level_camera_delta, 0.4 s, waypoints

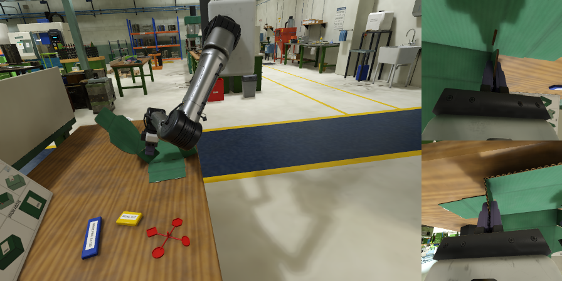R -186 468 1184, -40 91 -7, 21 1 -98, 2. L -308 468 907, -30 95 -6, 21 0 -98, 2. Base. Camera 1332, -2 43 90, 100 6 0

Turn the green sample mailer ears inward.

R477497494506503464498 L519512508505503474498
